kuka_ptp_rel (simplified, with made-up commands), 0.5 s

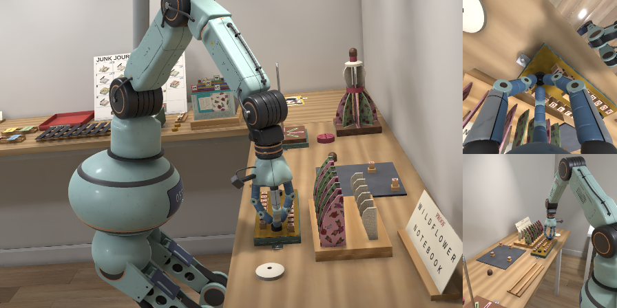R joints 43 36 92 10 45 -151, 376 -372 51, 0 0 -100, -21 98 0, 14, tips 0 -14 147, 13 7 147, -13 8 147. Torso joints 228. Base. Camera 525 -1549 604, -18 93 -31, 98 16 -11

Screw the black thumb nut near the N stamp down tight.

PTP_REL {A1 -0.02, A2 0.19, A3 -0.02, A4 0.02, A5 -0.09, A6 -8.23}
GRIP(13.7)
